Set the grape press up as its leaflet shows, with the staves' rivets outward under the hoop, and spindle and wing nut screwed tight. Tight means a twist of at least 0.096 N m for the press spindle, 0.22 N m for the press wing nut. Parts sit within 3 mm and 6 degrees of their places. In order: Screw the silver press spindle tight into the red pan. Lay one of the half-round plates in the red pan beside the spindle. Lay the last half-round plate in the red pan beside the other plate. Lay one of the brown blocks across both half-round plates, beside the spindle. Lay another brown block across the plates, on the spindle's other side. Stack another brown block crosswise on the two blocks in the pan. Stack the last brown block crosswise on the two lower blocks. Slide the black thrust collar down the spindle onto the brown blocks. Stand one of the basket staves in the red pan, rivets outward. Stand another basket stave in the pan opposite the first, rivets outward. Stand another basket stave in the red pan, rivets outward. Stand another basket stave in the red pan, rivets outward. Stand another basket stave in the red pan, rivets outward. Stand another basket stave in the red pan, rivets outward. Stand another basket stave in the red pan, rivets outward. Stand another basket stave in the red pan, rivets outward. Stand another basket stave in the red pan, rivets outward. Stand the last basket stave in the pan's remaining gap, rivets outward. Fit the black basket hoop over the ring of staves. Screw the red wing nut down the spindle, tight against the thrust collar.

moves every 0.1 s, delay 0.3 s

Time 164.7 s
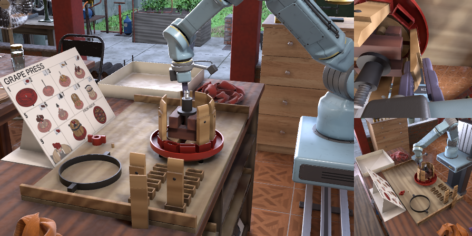C522 R507617574510599500499500600016e554520531

R500497499
R500494498
R500491499
R500489500
R500486500
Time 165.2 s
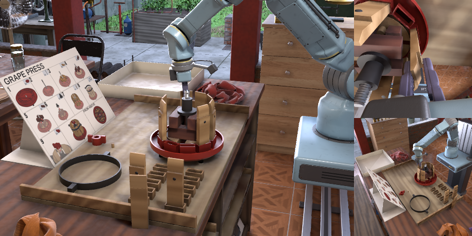C522 R507616574510599500499500600016e554520531

R500481499500500500507e509493497
R500471495e514489495
R499465488500501500500
R499468475500502500500
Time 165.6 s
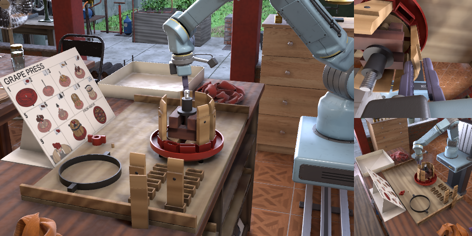C522 R507610574510599500499500600016e556518531

R498477462500503500500
R497489453500504500500
R497499451500505500500e510503474
R497506450500504499500e507506472
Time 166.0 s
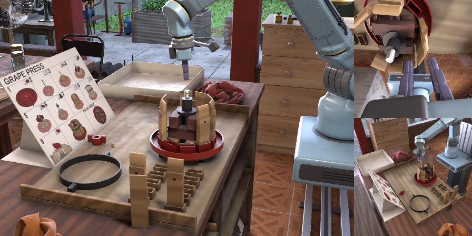C522 R507597566510600500501500600023e564512528

R498509448500504499500e506507473
R498510449500504500500e506508474
R497509450499504500500e506510475
R497509449499505500500e505511475
